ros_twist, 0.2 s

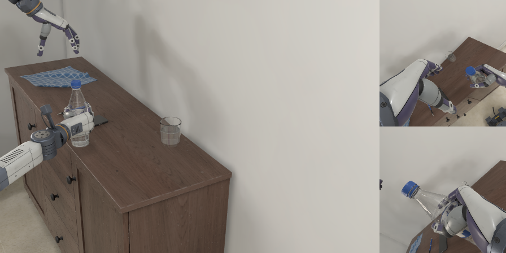R 476 -104 215, 38 92 4, 92 -38 5, 29, tips 17 11 123, 21 63 128, 2 48 126, -12 51 121, -27 67 109. L 435 -44 396, 0 0 -100, -98 19 0, 96, tips 15 9 124, 22 -103 125, 4 -102 126, -13 -103 122, -27 -100 105. Camera -20 -1519 882, 49 75 -44, 85 -53 3

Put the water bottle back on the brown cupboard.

right_twist: {linear: {x: 0.075, y: -0.219, z: 0.000}, angular: {x: 0.06, y: -0.03, z: -0.65}}
right_gripper: {position: 0.014}
right_thumb: {thumb_x: 0.000, thumb_y: 0.000, thumb_z: 0.000}
right_index: {index_x: 0.000, index_y: 0.000, index_z: 0.000}
right_middle: {middle_x: 0.000, middle_y: 0.000, middle_z: 0.000}
right_ring: {ring_x: 0.000, ring_y: 0.000, ring_z: 0.000}
right_little: {little_x: 0.000, little_y: 0.000, little_z: 0.000}
left_twist: {linear: {x: 0.001, y: -0.001, z: 0.053}, angular: {x: 0.00, y: 0.00, z: 0.00}}
left_gripper: {position: 0.096}
left_thumb: {thumb_x: 0.000, thumb_y: 0.012, thumb_z: -0.002}
left_index: {index_x: 0.000, index_y: -0.010, index_z: -0.006}
left_middle: {middle_x: 0.000, middle_y: -0.015, middle_z: 0.000}
left_ring: {ring_x: 0.000, ring_y: -0.012, ring_z: 0.000}
left_little: {little_x: 0.001, little_y: -0.008, little_z: -0.005}
